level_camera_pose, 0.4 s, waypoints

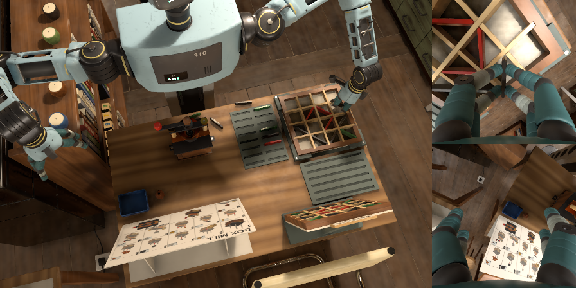R -439 879 308, 0 100 0, 73 0 68, 112, tips 19 -66 131, 19 66 131, -19 66 131, -19 -66 131. L 446 1179 615, -8 100 4, 51 0 86, 0, tips 19 8 130, 19 -8 131, -19 -9 130, -19 7 130. Base. Camera 1232, -2 93 36, 100 2 0
R390720327500600500573500568112t500500500i500500500m500500500r500500500 L612795404492600504551500586000t500500500i500500500m500500500r500500500 B500500500

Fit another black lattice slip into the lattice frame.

L612797404492600503551501586000t500474483i500541463m500541465r500461466
